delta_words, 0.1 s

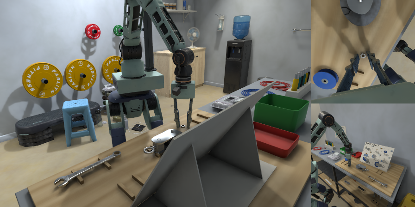R 104 388 790, 0 100 0, -98 0 19, 32. Base. Camera 424, -1 35 94, 100 4 0

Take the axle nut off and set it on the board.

R left 1 up 2 tipaway 0 open 1 B500500500
